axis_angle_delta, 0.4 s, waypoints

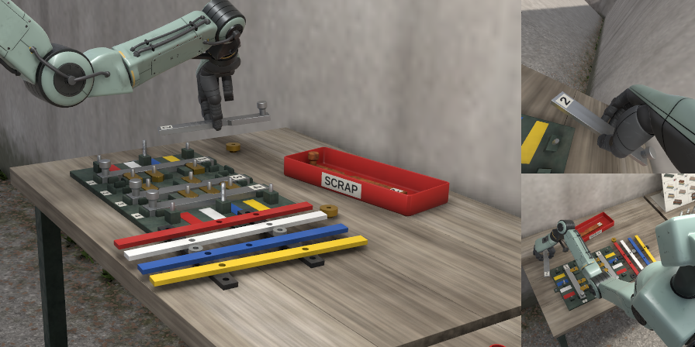R 763 82 69, 12 -1 -99, 44 90 4, 23, tips 19 34 148, 31 76 150, 8 77 150, -13 52 68. Base. Camera -262 -1365 501, 59 75 -30, 78 -62 1

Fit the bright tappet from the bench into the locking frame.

position: -0.1 0.0 0.2; rotation: -0.29 -0.93 0.23 0.1; gripper: 0.9; thumb: 0.5 4.0 -1.6; index: -0.3 -2.2 -0.8; middle: -0.1 -1.9 -0.8; ring: 0.0 0.0 0.0
base: 0.0 0.0 0.0
